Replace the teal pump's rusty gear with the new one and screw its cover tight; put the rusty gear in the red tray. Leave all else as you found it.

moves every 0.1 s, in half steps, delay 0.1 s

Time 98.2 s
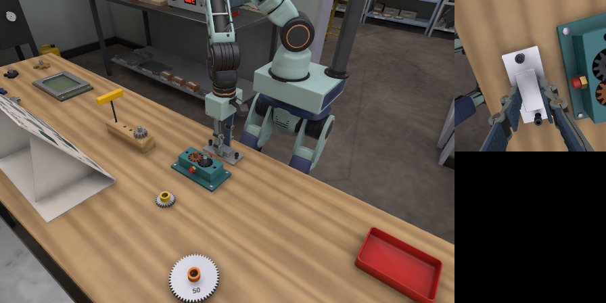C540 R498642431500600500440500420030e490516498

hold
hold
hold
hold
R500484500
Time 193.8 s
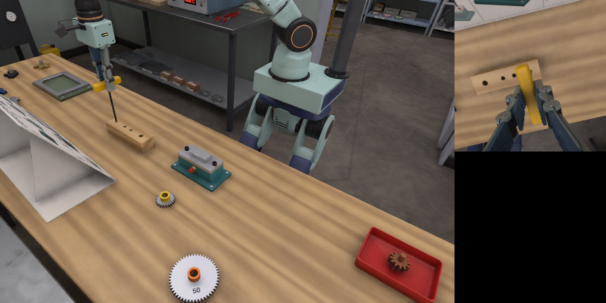C540 R410605456500600499420500560017e490517488

R500512500
hold
hold
hold
R500510500
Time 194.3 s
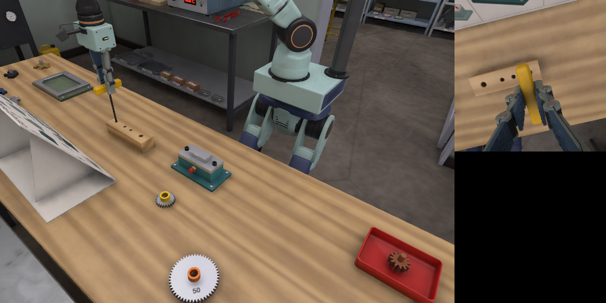C540 R410607456500600499420500560016e489518488

R500522500
R498532499
R498532499
R498526499
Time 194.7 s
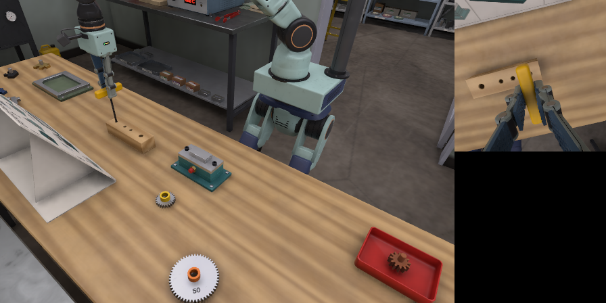C540 R410612456500600500420500560017e488520487

R500518500
hold
R500504500500500500523
hold
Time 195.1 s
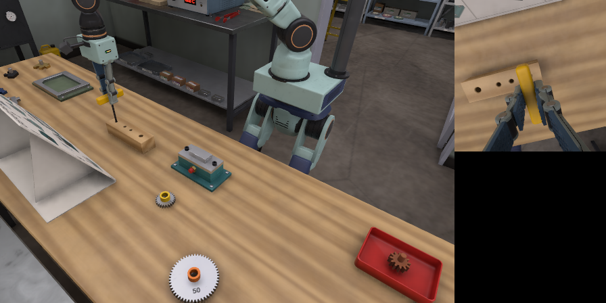C540 R410615456500600500420500560016e488520487

hold
hold
hold
hold
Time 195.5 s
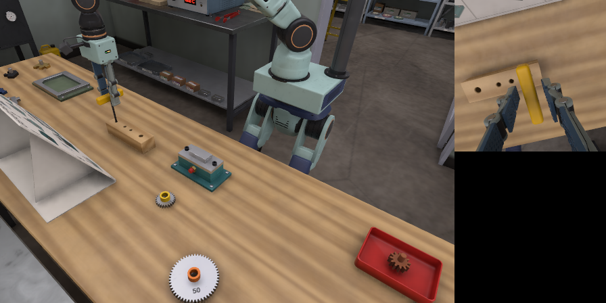C540 R410616456500600500420500560040e488520487

hold
hold
hold
R500480500
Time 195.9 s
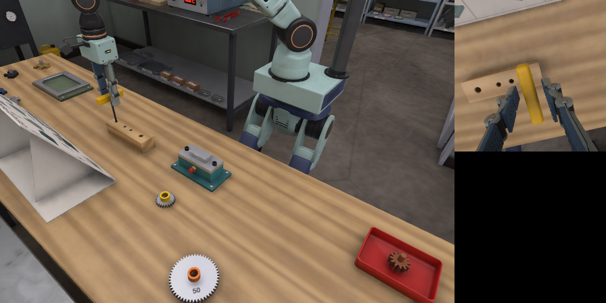C540 R410616456500600500420500560040e488520487

R502458501
R508438509
R518432522
R534442544
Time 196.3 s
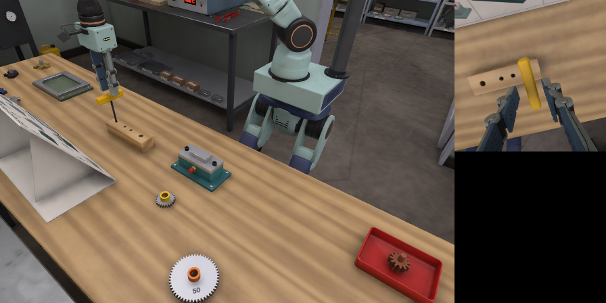C540 R411606457500600500420500560040e490517488

R546458561500500500500
R542474553
R530484536
R514494518
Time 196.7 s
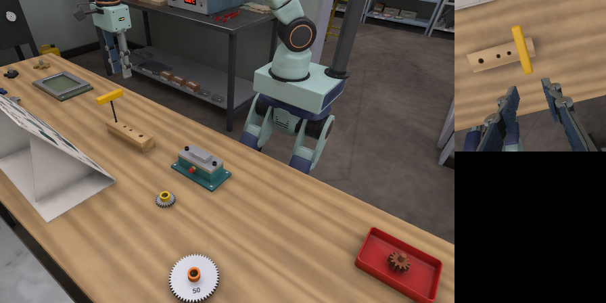C540 R419597468499600499420500560040e500507494

hold
hold
hold
hold
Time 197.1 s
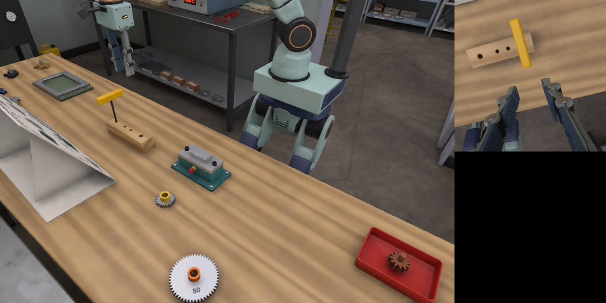C540 R420597470500600500420500560040e502505495

hold
hold
hold
hold
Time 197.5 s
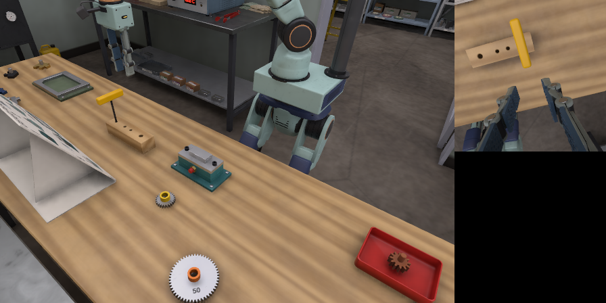C540 R420597470500600500420500560040e502505495

hold
hold
hold
hold
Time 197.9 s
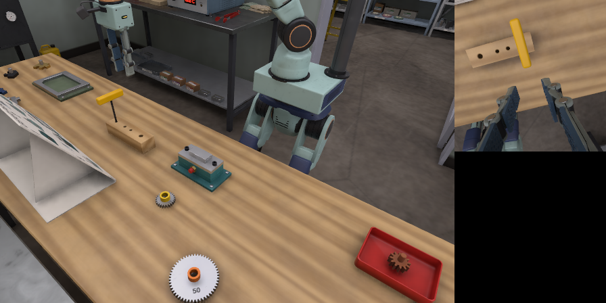C540 R420597470500600500420500560040e502505495

done
